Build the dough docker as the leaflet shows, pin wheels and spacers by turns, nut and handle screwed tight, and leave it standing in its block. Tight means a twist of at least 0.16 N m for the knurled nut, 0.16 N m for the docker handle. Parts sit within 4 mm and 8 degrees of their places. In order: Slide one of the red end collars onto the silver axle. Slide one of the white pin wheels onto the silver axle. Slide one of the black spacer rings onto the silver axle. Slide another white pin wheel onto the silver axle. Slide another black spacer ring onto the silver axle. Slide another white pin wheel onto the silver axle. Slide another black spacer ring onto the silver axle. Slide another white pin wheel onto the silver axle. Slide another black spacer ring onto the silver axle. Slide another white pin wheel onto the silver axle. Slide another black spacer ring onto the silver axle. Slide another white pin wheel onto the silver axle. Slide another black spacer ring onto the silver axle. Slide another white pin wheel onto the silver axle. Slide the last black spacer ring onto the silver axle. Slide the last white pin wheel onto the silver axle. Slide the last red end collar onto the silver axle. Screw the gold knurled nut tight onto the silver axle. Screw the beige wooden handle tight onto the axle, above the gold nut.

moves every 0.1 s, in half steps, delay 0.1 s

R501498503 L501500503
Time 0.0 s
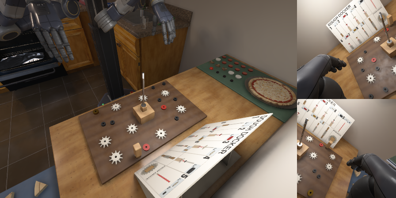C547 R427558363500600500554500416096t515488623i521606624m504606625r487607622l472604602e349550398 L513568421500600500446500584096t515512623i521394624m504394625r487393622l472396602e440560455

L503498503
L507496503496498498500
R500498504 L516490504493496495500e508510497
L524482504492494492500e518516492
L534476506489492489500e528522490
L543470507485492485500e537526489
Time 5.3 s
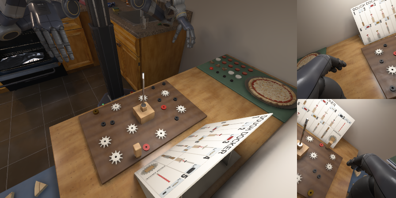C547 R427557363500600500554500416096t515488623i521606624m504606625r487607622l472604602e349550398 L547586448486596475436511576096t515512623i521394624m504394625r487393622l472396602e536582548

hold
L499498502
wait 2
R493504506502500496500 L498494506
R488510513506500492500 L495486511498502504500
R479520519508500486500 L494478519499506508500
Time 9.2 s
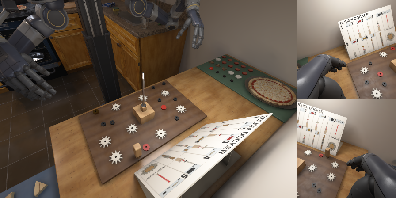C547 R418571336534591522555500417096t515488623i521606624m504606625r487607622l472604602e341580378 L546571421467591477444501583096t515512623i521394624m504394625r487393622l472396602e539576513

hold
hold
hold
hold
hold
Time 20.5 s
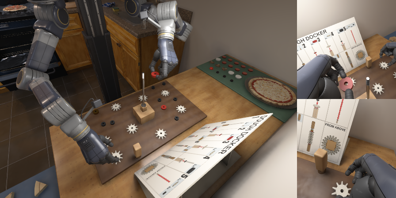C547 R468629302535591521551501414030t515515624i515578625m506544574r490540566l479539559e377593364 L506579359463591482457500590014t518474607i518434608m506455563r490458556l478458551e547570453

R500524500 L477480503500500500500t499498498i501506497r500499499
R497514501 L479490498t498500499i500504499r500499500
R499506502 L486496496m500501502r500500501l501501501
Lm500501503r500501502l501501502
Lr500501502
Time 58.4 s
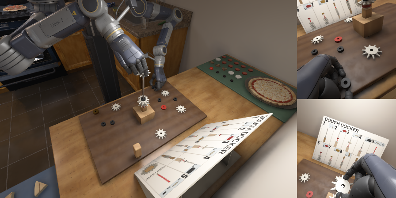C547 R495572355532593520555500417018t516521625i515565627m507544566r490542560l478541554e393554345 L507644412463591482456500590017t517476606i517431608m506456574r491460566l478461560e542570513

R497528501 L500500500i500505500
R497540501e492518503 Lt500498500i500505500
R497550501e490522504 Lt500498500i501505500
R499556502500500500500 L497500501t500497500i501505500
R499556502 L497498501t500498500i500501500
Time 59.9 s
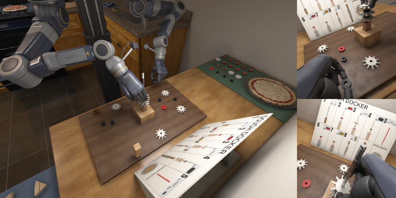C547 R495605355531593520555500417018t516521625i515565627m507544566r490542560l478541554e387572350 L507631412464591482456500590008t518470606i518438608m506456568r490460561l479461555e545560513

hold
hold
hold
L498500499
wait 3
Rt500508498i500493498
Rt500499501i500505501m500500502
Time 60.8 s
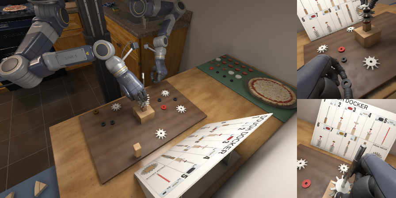C547 R495605355531593520555500417018t516521625i515565627m507544566r490542560l478541554e387573350 L507631412463591482456500590008t518470606i518438608m506456567r490459560l478460554e545560513

Rt499485502i499523501m500499503r500500502l501500501
Rt500473500i499533499m500499505r500498503l501499502
Rt500470497i500531497m499500505r500498504l501499504
Ri501520496m499500505r500498504l500499504
Rr500500502l500499504
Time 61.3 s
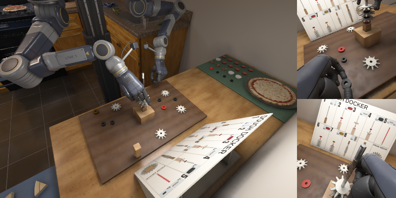C547 R495605355531593520555500417062t515494625i514599626m506543572r490540563l479539557e387573350 L507631412463591482456500590008t518470606i518438608m506456567r490459560l478460554e545560513

Rt500496499r500500502l500500502
hold
hold
R493498497t500512502i500493502 L499490493
R488496493i500489502 L498480484
R476494485t500512501i500486500 L497464471
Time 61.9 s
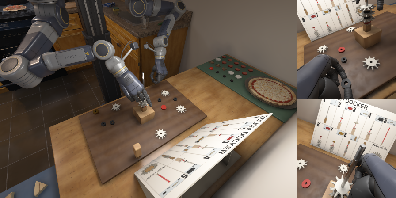C547 R494605355531593520555500417069t515490624i515604624m506543574r490540566l479539560e387573350 L507630411463591482456500590008t518470606i518438608m506456567r490459560l478460554e546559512

R463494480t500509497i500488495e462494503 L498450458
R451500477500498500500t500509491i500489489e447496508 L499438447e531448433
R441508475t500511485i501488483e437506515 L497430440
R435522479501496498500t500510485i501490487e428516526 L497426436
R431534484501494498500t501512490i501490493e424520535 L497426436
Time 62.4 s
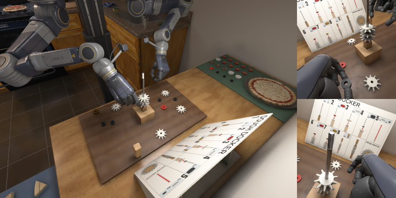C547 R484605349531593521556500417037t516510617i515581615m506543574r490540566l479539560e375573352 L508616398463591482456500590008t518470606i518438608m506456567r490459560l478460554e552548497

R429542489501494498500t500503497i500501501e424520541 L496426438498502499500
R428548491503494499500t500505498i500498499m500500498r500501499l500500499 L498426438
R428548491503492499500t500503499i500497499m501500500r500501500l501500500 L499426436e499466447
R430548492500492500500t500501498i500496498 L499426436e498484449
R432550491500494500500t501502499i501496499m500500499r500500499l500500499 L498426438e499502447
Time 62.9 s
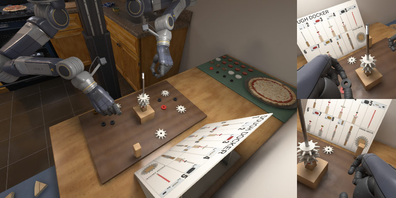C547 R464617345531592524561500421023t516520607i516574608m506543573r490540565l479539559e353578364 L507595380464592482457500590008t518470606i518438608m506456567r490459560l478460554e554533480

R436550492501494498500t500499500i500500501m500501500r500500501l500499500 L497428440e497508445
R446550494501494498500t500501500i500498500r500499500l500500499 L491436444
R458550495502496501500t500501500i500500501m500500501r500500501l500500501 L484446450
R475546498502498501500i500498500 L478462460
R487538499500498500500t501501500i500501500 L475476472
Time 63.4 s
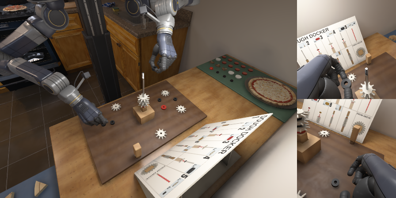C547 R448631343531591526565500424021t516521606i517570607m506544574r490540566l479539559e341579376 L505577363463591483457500590008t518470606i518438608m506456567r490459560l478460554e552531465

R496528500 L479486482
R499516502 L485494494
R501506503 L492498499
hold
hold
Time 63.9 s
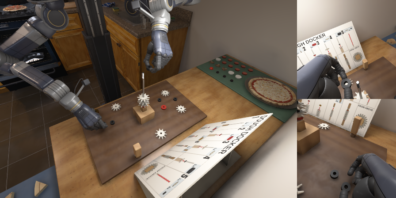C547 R447638343531591527566500425020t517522606i517571608m506544574r490540566l478539560e341581378 L500574358464591482457500590008t518470606i518438608m506456567r490459560l478460554e550529458

R499498502
hold
hold
L500498504t501499500r500499499
R501498503
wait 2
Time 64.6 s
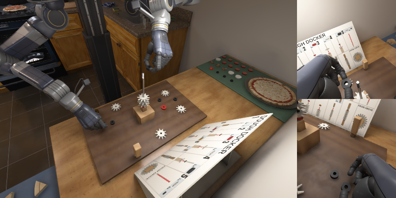C547 R447638343531591527566500425020t517522606i517571608m506544574r490540566l478539560e341581378 L500574359464591482457500590008t519470607i518438608m506456567r490459560l478460554e550529459

hold
L491500501e498494495
L484500497e495492487
L477500492e493496480
L473502491e491498475
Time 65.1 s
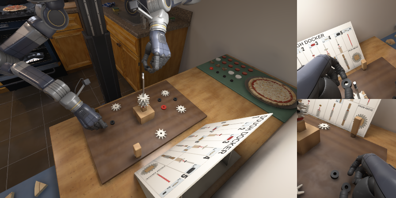C547 R447638343531591527566500425020t517522606i517571608m506544574r490540566l478539560e341581378 L498574358463591482457500590008t519470607i518438608m506456567r490458560l478460554e550528457

L481506494e494500482
L492508499
L497508501
L499508502
L501506503
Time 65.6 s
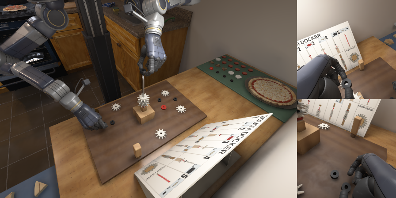C547 R447638343531591527566500425020t517522606i517571608m506544574r490540566l478539560e341581378 L495576356464591482457500590008t519470607i518438608m506456567r490458560l478460554e549528454

L500504504
hold
hold
L499500502
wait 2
L501504503
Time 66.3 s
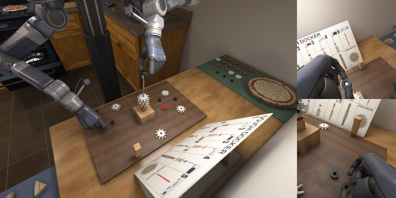C547 R447638343531591527566500425020t517522606i517571608m506544574r490540566l478539560e341581378 L495577356464591482457500590008t519470607i518438608m506456567r490458560l478460554e549529453

L501512503
L498528504
L498544504e502522494
L499562502e504528495
L501574503e503538493
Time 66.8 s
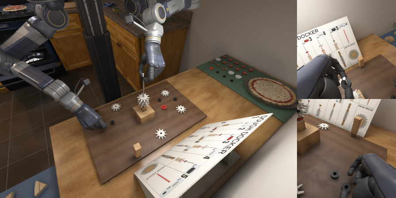C547 R447638343531591527566500425020t517522606i517571608m506544574r490540566l478539560e341581378 L495585356464591482457500590008t519470607i518439607m506456567r490458560l478460554e549532453

L499576502e503542493
L499572502500500500500e501542492
L500560504
L500548504
L501530503
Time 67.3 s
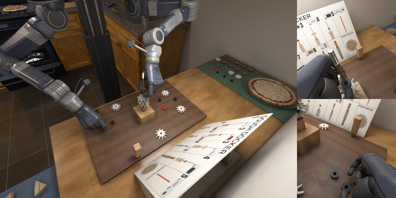C547 R447638343531591527566500425020t517522606i517571608m506544574r490540566l478539560e341582378 L495604356463591483457500590008t519470607i518439607m506456567r490458560l478460554e550543451

L499514502
L499504502
Lt499498498i500503499
hold
hold
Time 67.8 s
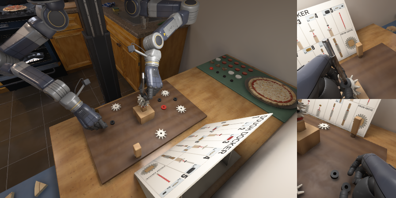C547 R447638343531591527566500425020t517522606i517571608m506544574r490540566l478539560e341582378 L495608356463591483457500590007t519470606i518439608m506456567r490458560l478460554e550547451

L501500503t500499500i500502500
Lt500500501i500501500
Lt500502500i500499499
Lt500504500i500498499
L508498508t500505501i500496499
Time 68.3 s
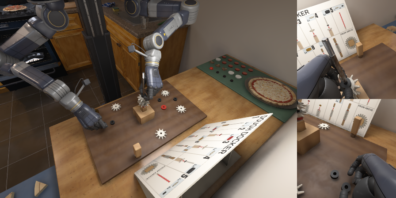C547 R447638343531591527566500425020t517522606i517571608m506544574r490540566l478539560e341582378 L495608356463591483457500590009t518471607i518437608m506456567r490458560l478460554e550547451

L517494512t499508501i499492500m500500502r500500502l500500501
L533490519t499504500m500500504l500501503e511484531
L544488523t499502499m500500505r500500503l500501504e513478540
L542490524m500500504l501501503e510482537
L532494518m500500503r500500502l501501502
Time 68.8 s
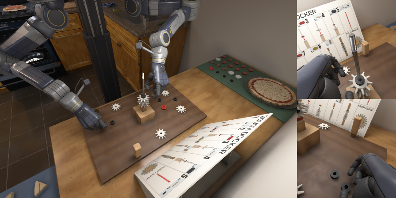C547 R447638343531591527566500425020t517522606i517571608m506544574r490540566l478539560e341581378 L503606360464591482457500590020t517478607i517429608m506456572r490459562l478461557e552544457

L518496510r500500502l501500501
Ll500500501
L499498502r500500502l500500501
Lr500501501
hold
Lt500502504i499496506
Lt500510513i498486515
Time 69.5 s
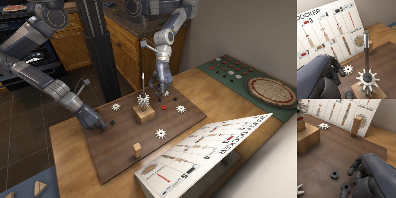C547 R447638343531591527566500425020t517522606i517571608m506544574r490540566l478539560e341581378 L506605362463591483457500590020t517478607i517429608m506456574r490459565l479461560e553542461

Lt500523517i498474516
Lt499530512i500472509r500500501
Lt498524504
Li501492499
hold
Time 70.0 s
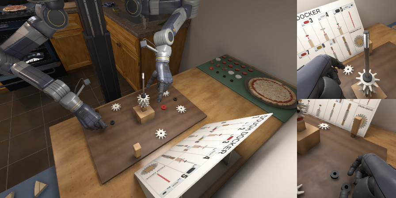C547 R447638343531591527566500425020t517522606i517571608m506544574r490540566l478539560e341581378 L506605362463591483457500590067t516508624i515396624m506456574r490460566l479461560e553542461

hold
L509502495t500497501i500504501
L521508485500498500500t500488501i500512501
L537516474t500485501i500512501
L552520464500496500500t500488500i500509499e496512483
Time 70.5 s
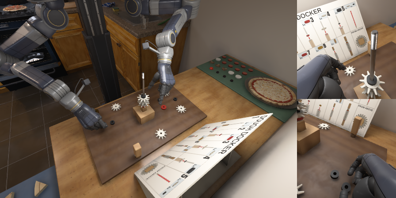C547 R447638343531591527566500425020t517522606i517571608m506544574r490540566l478539560e341581378 L509607359464591482456500590059t516504625i515404626m506456574r490460566l479461560e553543461

L566524452500494500500t499490500i499510500e494514473
L572530444500494500500t499488500i499512500e491522470
L559534443498494499500t500496500i500503500e487530464
L539534445498492499500t501493500i501505500m500500499r500500498l500500499e482534455
L507540449500492500500t500497500i500504500m500500501r500501500l501500500e476532449
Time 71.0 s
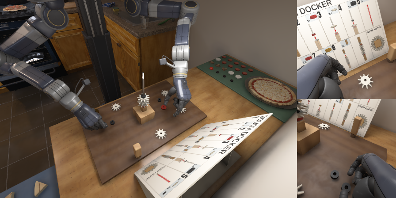C547 R447638343531591527566500425020t517522606i517571608m506544574r490540566l478539560e341581378 L525614346464591481452500588037t515489625i515418626m506456574r490460566l479461560e551549453

L479544452498494499500i500505500r500500501e471528440
L461550459498494499500t500501500i500501500m500500501r500500501e469526445
L455554468t500496499i500505499m500500499r500500499l500500499e467530449
L465550481498496499500t500498500i500501500m499500500r500500499l499500500
L480544491t500497500i500504500m500500499
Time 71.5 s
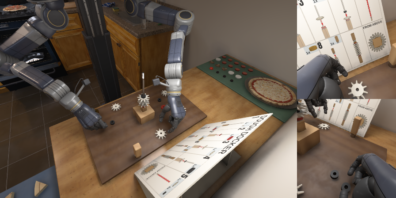C547 R447638343531591527566500425020t517522606i517571608m506544574r490540566l478539560e341581378 L519629332465591479448499585030t515485624i515423625m506456574r490460566l479461559e543556439

L490530498t500501500i500498500m500500501r500500501l500500501
L497520501
Lt500501500l501500500
hold
L501498503m500500499
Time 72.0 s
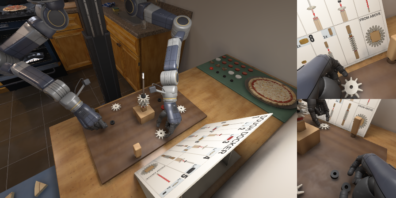C547 R447638343531591527566500425020t517522606i517571608m506544574r490540566l478539560e341581378 L517636331465591478447500585030t515485624i515422625m506456575r490460566l479461560e540562436

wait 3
L497504501
L496510500
L496514500
L497516501
L497512503
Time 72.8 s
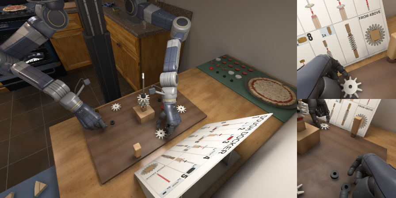C547 R447638343531591527566500425020t517522606i517571608m506544574r490540566l478539560e341581378 L517637331465591478447500585031t515485624i515422625m506456574r490460566l479461560e539563436

L498506504
L499502502
hold
hold
L499502502t500495500i500504500
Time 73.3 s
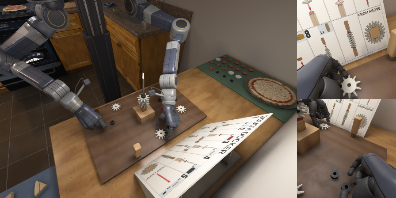C547 R447638343531591527566500425020t517522606i517571608m506544574r490540566l478539560e341581378 L517640331465591478447500585031t515485624i515422625m506456574r490460566l479461560e539565436

Li500505500
hold
L499500502t500495500i500504500
Lt500495500i500504500
Lt500495500i500504500
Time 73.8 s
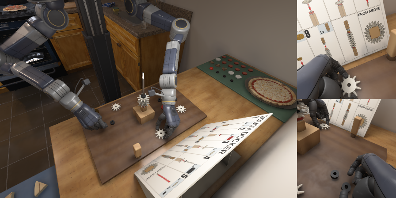C547 R447638343531591527566500425020t517522606i517571608m506544574r490540566l478539560e341581378 L516640331465591478447500585026t516483625i515427625m506457574r490460566l479461560e539565436

Lt500494499i500504500
L501498503i500504500
Lt499494500i500504500
Li500505500
L498494504i500505500
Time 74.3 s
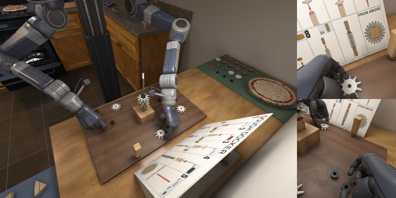C547 R447638343531591527566500425020t517522606i517571608m506544574r490540566l478539560e341581378 L517640331465591478447500585020t516479624i515431625m506457574r490460566l479461560e539565436

L498486504t499494500i500506500
L501470503t500493500i501507500e505478498
L505452504501502498500t500496499i500504499
L509436508501504498500t501493498i501508498r500500499l500500499
L512422512500506500500t501488497i501512496m500500497r500500497l500500498
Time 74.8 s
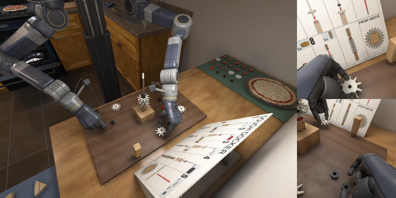C547 R447638343531591527566500425020t517522606i517571608m506544574r490540566l478539560e341581378 L517634331466591479447500585016t515476625i515433627m506457574r490460566l479461560e540560436

L513412516500508500500t502485496i502513496l501500497e521454522
L514410523500510500500m500500497r500500497e522450529
L509410530501512498500t501489497i502510497m500500497r500500497l501499497e522454535
Re504500495 L500414537503512499500m500500497r500500497e518458534
L491418542502512501500t499507503i499493503m500500504r500500504l500500503e517458538
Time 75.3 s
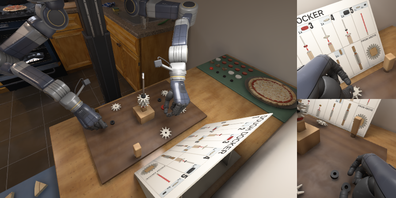C547 R447638343531591527566500425020t517522606i517571608m506544574r490540566l478539560e341581378 L520608337465592482455500589000t516463621i517447622m506456569r490460562l479461556e547547444

L491450531500508500500t499505503i499494503e511476526
Lt499502503i499496503
Lt500496501i500502501
L499500502t500494500i500504500
Lt500493500i500505500
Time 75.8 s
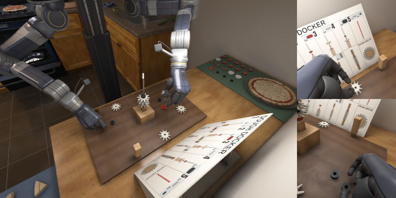C547 R447638343531591527566500425020t517522606i517571608m506544574r490540566l478539560e341581378 L519599342464592484459500591001t515465625i516442626m506456574r490460566l479461559e549541449

Lt500498500i500502500
L501506498t500511500i499489500
L501518494500496500500t500521500i499479500
L502536486500492500500t500522500i499478500
L503554477499490502500
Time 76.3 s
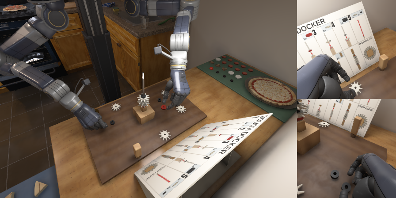C547 R447638343531591527566500425020t517522606i517571608m506544574r490540566l478539560e341582378 L519602340465592483457500590016t515475625i515431626m506456574r490460566l479461559e549542448

L504570471499488502500e483536464
L504582465497486501500e476540455
L503584467497486501500e473546460
L504580476500488500500e473548462
L503568484500492500500e476544475
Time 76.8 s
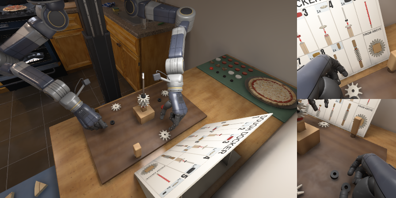C547 R447638343531591527566500425020t517522606i517571608m506544574r490540566l478539560e341581378 L520623331465591479447500585031t515485625i515422626m506456574r490460566l479461559e544553439

L501556492498496499500e482536481
L501538498498496499500
L499524502
L499510502
hold
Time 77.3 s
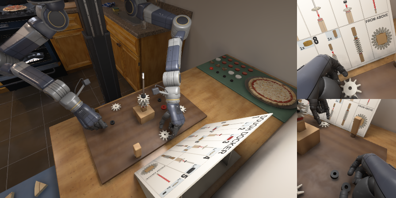C547 R447638343531591527566500425020t517522606i517571608m506544574r490540566l478539560e341582378 L521635329466591477444500583031t515485625i515422626m506456574r490460566l479461559e539561435

hold
L501504503
L501510503
L501512503
L501514503
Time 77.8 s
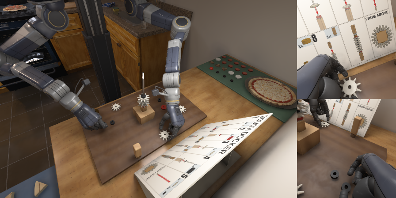C547 R447638343531591527566500425020t517522606i517571608m506544574r490540566l478539560e341582378 L521637329466591477444500583031t515485625i515422626m506456574r490460566l479461559e539562435

L498512504
L498508504
hold
hold
Lt500493500i500505500
Lt499492500i500506500
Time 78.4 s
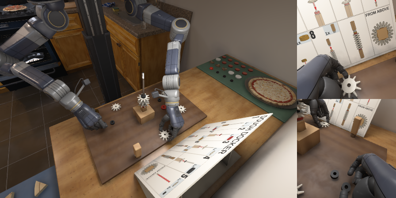C547 R447638343531591527566500425020t517522606i517571608m506544574r490540566l478539560e341582378 L521640329466591477444500583031t515485625i515422626m506456574r490460566l479461559e538564435

Li500506500
Lt499494500i500506500
Lt499494500i500506500
Lt500494499i500506499
L501498503t499492499i500507499
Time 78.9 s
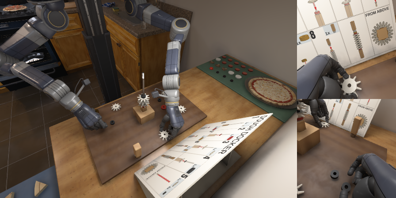C547 R447638343531591527566500425020t517522606i517571608m506544574r490540566l478539560e341582378 L521640329466591478444500583021t516479625i515429626m506456574r490460566l479461559e538564435

Li500507499
Li500506500
Lt499493500i500501500
L499494502t500496499i501504499
L498486504t500492498i501508498m500500499r500500499l500500499
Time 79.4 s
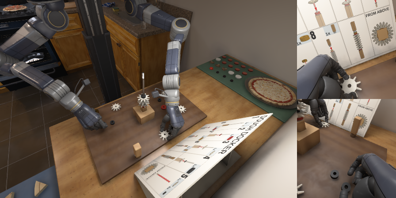C547 R447638343531591527566500425020t517522606i517571608m506544574r490540566l478539560e341582378 L521639329466591477444500583017t515476625i515432626m506456574r490460566l479461559e538564435

L499472506t501489497i502514497m500500497r500500497l500500497
L500456511500502500500t501488497e512472507
L498438519500506500500t501492498i501508498m500500497r500500497e520458515
L498426530500508500500t501493498i501506498m500500497r500500497l501499498e526456526
L499420539500510500500m500500497r500500497l500499498e529456539
